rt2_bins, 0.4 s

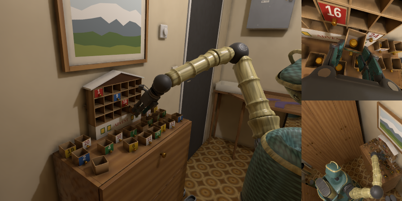R 719 -229 99, 59 -26 -77, -41 -91 -1, 49. Camera 368 634 468, 30 -90 -32, -94 -33 3

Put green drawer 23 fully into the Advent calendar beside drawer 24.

0 131 130 124 129 130 130 172
